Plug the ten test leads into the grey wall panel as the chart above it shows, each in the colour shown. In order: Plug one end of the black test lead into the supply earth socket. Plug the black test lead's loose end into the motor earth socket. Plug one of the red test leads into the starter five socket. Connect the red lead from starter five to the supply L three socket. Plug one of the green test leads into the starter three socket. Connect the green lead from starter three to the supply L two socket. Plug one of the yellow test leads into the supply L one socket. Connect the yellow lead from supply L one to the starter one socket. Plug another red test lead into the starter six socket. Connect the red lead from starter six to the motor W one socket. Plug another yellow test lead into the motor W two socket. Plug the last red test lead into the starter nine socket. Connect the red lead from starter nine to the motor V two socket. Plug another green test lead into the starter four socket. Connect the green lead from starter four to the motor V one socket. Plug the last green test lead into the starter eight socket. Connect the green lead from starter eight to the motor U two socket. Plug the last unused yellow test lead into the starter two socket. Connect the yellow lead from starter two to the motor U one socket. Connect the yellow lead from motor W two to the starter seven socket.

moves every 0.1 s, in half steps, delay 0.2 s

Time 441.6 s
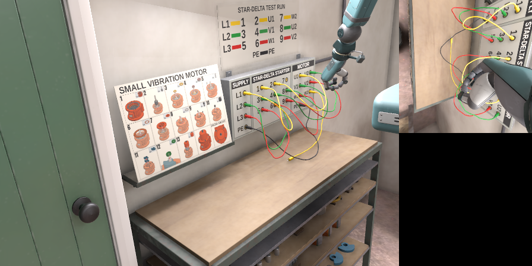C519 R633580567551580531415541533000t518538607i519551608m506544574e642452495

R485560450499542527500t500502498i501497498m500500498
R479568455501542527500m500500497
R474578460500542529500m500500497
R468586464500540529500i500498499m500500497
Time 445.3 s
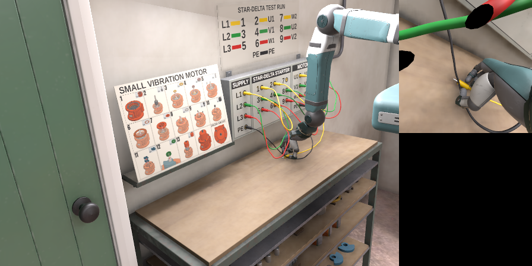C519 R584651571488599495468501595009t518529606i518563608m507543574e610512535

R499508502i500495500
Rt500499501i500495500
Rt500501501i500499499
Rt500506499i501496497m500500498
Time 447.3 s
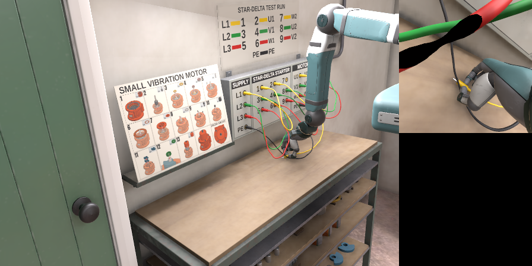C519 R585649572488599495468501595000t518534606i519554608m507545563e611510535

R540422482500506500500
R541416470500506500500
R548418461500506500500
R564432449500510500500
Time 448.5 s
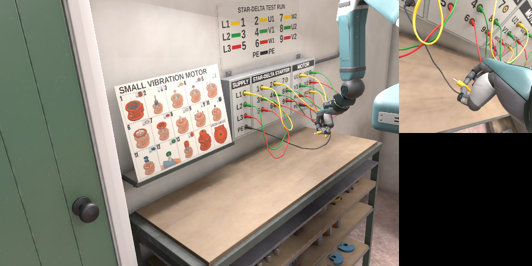C519 R612620554487599498484500599000t518534606i519554609m507545563e627480527

hold
hold
hold
hold
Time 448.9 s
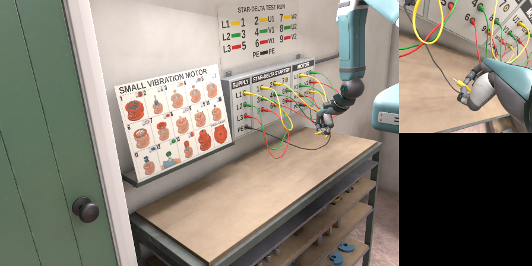C519 R612620554487599497484501599000t518534606i519554609m507545563e627480527

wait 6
R516494494497510503500
R532484490492522508500
R535470499487532511500
R531458517482538514500
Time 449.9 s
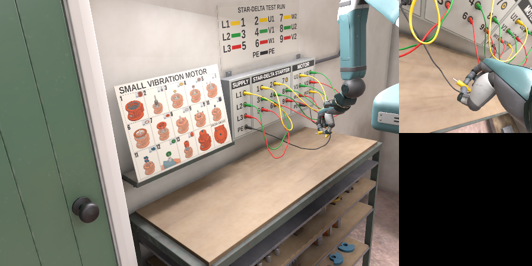C519 R615619553484599496491503600000t518534606i519554609m507545563e629478526

R520448539479542515500
R507442556479542517500
R500438568479542517500
R496436576479544517500
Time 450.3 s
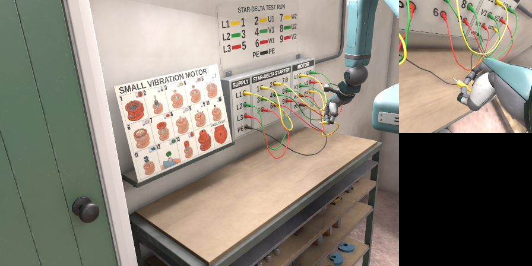C519 R618608559471595489519518597000t518534606i519554609m507545563e636468519

R493434579479544515500
R490434580480542513500
R488432582480542513500
R488432582478544511500
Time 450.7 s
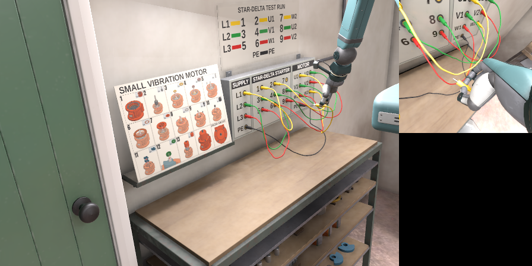C519 R616594576456589486545535582000t518534606i519554609m507545563e639463513

R483436585481542509500
R475444584483536508500
R463464583488524505500
R456482577493512502500
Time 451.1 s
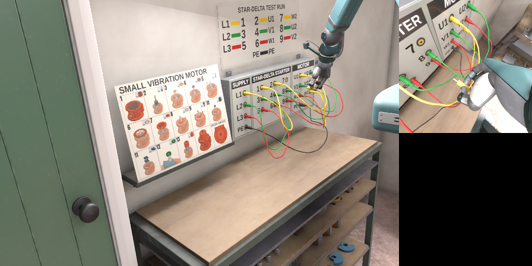C519 R612581593445583489563550560000t518534606i519554609m507545563e638465515

R456498561496502501500
R463504544
R473506530502498501500
R482504520502498501500
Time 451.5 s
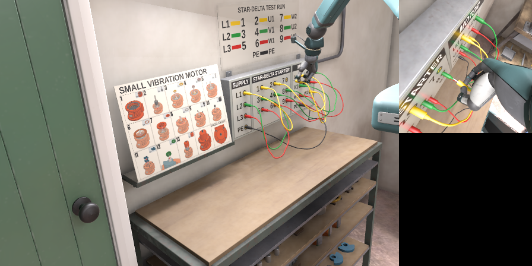C519 R603579607444582487565553555000t518534606i519554609m507545563e634473523

R491500510
hold
hold
hold
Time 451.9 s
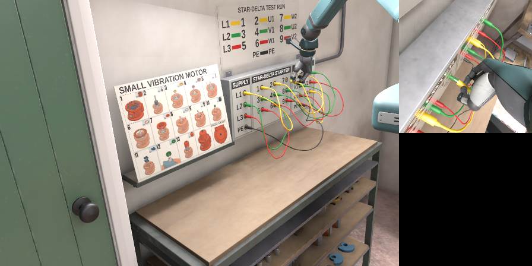C519 R601579610444582488564553555000t518534606i519554609m507545563e633475525

R500500500
R499500502
R495498509502498501500
R494498515
R492498512
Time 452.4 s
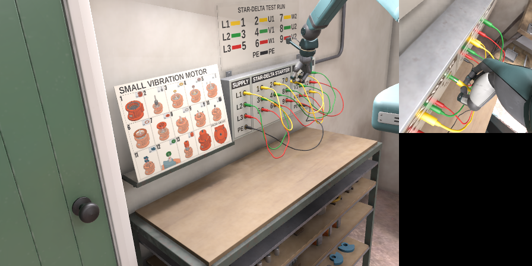C519 R600579610444582488564553556000t518534606i519554609m507545563e633475525

R493500509500498500500
R496498505
R497498503
R496498505
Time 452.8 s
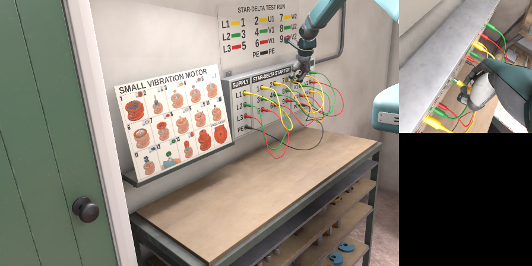C519 R599579612444582487563552557000t518534606i519554609m507545563e632477526

R498496506
R500494506
R500492506
R500494506
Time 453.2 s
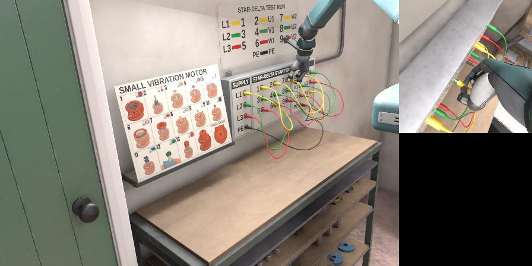C519 R599578613444582487563552557000t517534606i519554609m507545563e632477526

hold
hold
hold
Rt503516491i503483489
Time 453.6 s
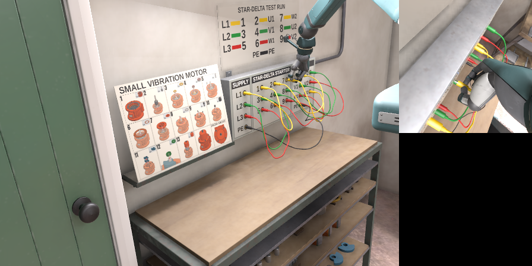C519 R599578614444582487563552557000t517534606i519554609m507545563e632477526

R497500503t504523484i505477481
R492498506t505526482i506475479
R489496509t505527481i506475478
R487496511
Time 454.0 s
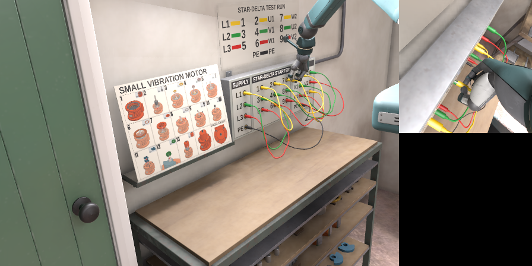C519 R599578614444582487563552557000t517535606i519554609m507545563e632478527

R486496513502498501500t505526481
R486496515
R490496512
R491496510
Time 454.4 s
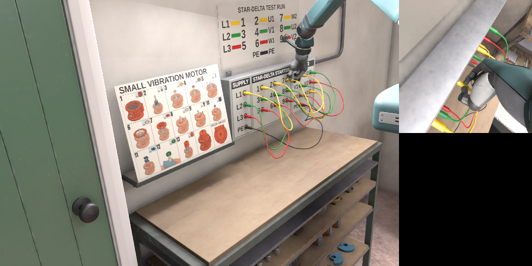C519 R597578615444582487563552557000t516535606i519554609m507545563e631479528

R489494509
hold
hold
R495496505t502514492i503485490
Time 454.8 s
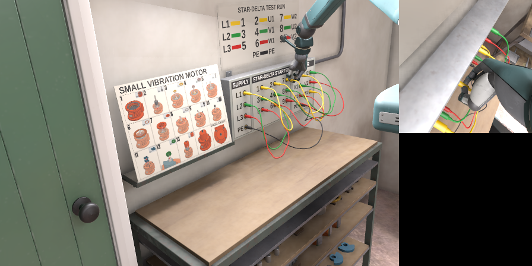C519 R597578615444582487563553557000t516536606i519555609m507545563e631479528

R500498500t501500500i500499500
Rt500498500i500502500
R498500499500500500500t500496500i499504499
Rt500491500i499511499m500499503
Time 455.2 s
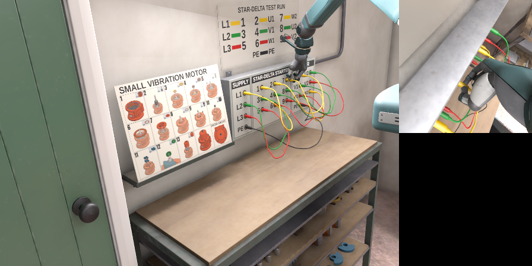C519 R597577615444582488563552558001t516534607i518557610m507545563e631478527

Rt500491500i499512498m500499507
Rt500496500i499508499m500498507
R502500499t501500500i500501499m499500506
R507494498m499500505
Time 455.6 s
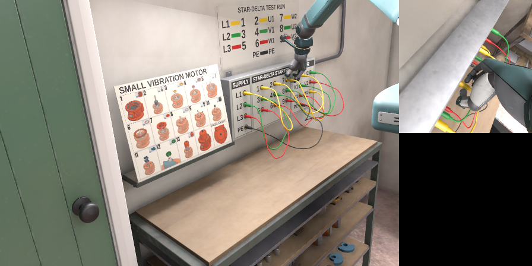C519 R597577615444582487563552558015t516526607i517568608m507544568e631479527

R516488494500502500500t501501500
R535482477500506500500m500500502
R556478455500508500500
R566476439500510500500
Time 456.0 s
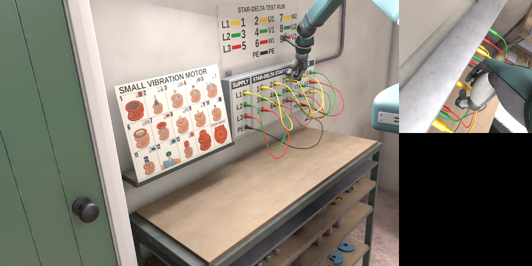C519 R599576614444582488564552557013t517527607i517567608m506543574e633475525

R569476432500510500500t499495500i499505500
R565474429498508499500t498485505i498516507
R560468425498508499500t498482513i497524517
R556460424498508499500t499475516i499528515
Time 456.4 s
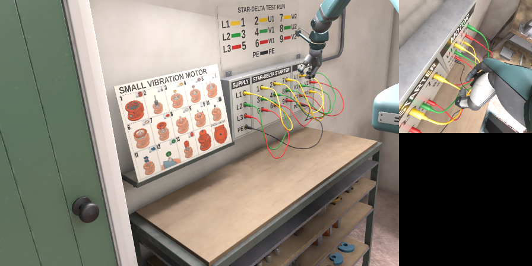C519 R613571602443582493567552552018t517524607i517570608m506544574e640463513

R550456425498508499500t502474510
R540462436498506499500t500482503i501511499
R532472453498504499500t499492500
R523480469498504499500t498497499
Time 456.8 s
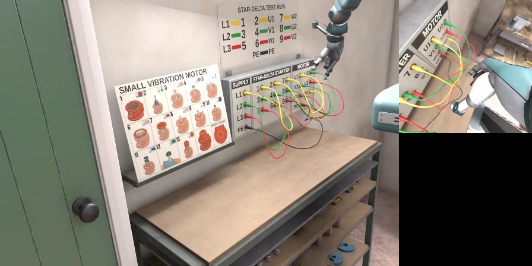C519 R624563586442582496571552548065t517493624i515602625m506544574e645454498

R515486477
R508492488
R503496497500500500500
hold
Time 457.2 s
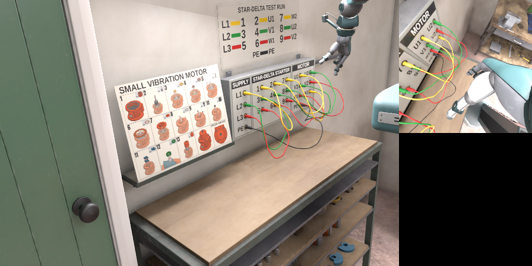C519 R628559579443582497572552546071t515488623i515604624m506544574e646451492

R500500500
hold
hold
hold
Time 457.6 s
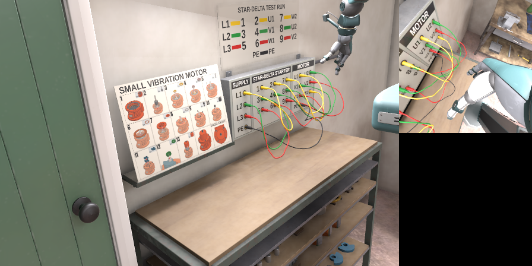C519 R628559579443582497572552546071t515488623i515604624m506544574e646451492

hold
hold
hold
hold
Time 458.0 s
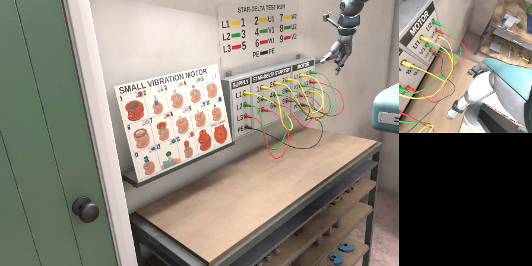C519 R628559579443582497572552546071t515488623i515604624m506544574e646451492

hold
hold
hold
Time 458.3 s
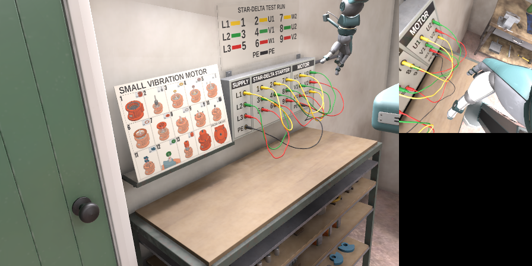C519 R628559579443582497572552546071t515488623i515604624m506544574e646451492

hold
hold
hold
hold
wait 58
done
